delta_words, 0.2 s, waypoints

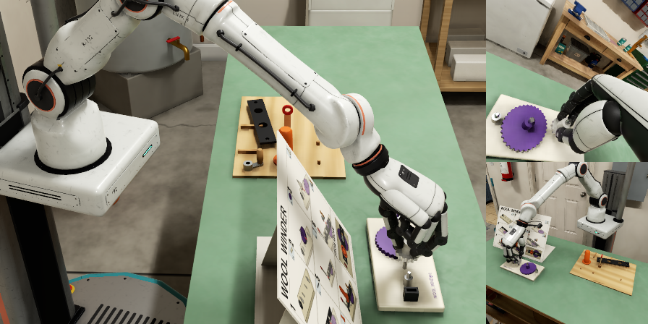R 287 898 987, 0 100 1, 94 0 -35, 11, tips 22 50 176, 34 82 178, 9 82 178, -15 61 79, -31 60 72. Base. Camera 981, -1 58 81, 100 2 0

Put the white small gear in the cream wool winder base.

R left 1 down 4 ccw 2 close 11t502511497i498493498m500495498r500500500l501500500 B500500500
